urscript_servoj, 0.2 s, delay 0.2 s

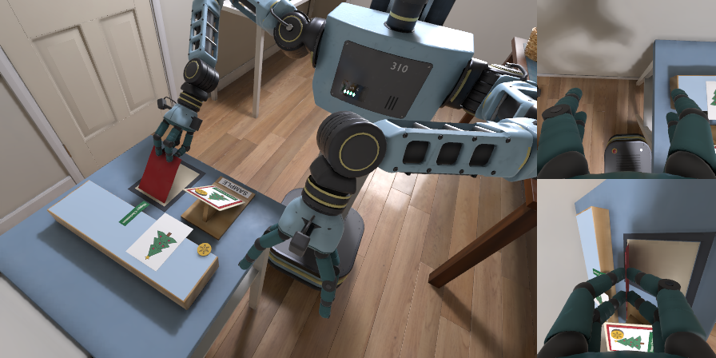R joints 35 116 -64 137 -148 29 75, 422 -416 91, 70 -7 -71, -70 5 -71, 0, tips 19 -6 130, 19 6 130, -19 6 130, -19 -6 130. L joints 104 11 -97 73 -99 76 -28, 611 4 202, 45 -2 -89, -4 -100 0, 112, tips 19 66 131, 19 -66 131, -19 -66 131, -19 67 131. Torso joints 619. Base. Camera 784 18 605, -62 -24 -75, -45 89 9
servoj([0.6140, 2.0174, -1.1105, 2.3949, -2.5913, 0.5080, 1.3091]) # right
rq_move(255) # right
set_thumb([0.019, -0.006, 0.130]) # right
set_index([0.019, 0.006, 0.130]) # right
set_middle([-0.019, 0.006, 0.130]) # right
set_ring([-0.019, -0.006, 0.130]) # right
servoj([1.8179, 0.1985, -1.6906, 1.2763, -1.7305, 1.3324, -0.4946]) # left
rq_move(0) # left
set_thumb([0.019, 0.066, 0.131]) # left
set_index([0.019, -0.066, 0.131]) # left
set_middle([-0.019, -0.066, 0.131]) # left
set_ring([-0.019, 0.067, 0.131]) # left
set_torso([0.619])
set_base([0.000, 0.000, 0.0000])

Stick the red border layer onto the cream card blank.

servoj([0.7095, 1.9806, -1.3550, 2.4066, -2.8733, 0.5134, 1.4685]) # right
set_thumb([0.019, 0.000, 0.127]) # right
set_index([0.019, -0.003, 0.126]) # right
set_middle([-0.019, -0.004, 0.125]) # right
set_ring([-0.019, 0.005, 0.125]) # right
servoj([1.8176, 0.1978, -1.6908, 1.2751, -1.7307, 1.3323, -0.4950]) # left
set_thumb([0.019, 0.067, 0.131]) # left
set_base([0.000, 0.000, -0.0005])
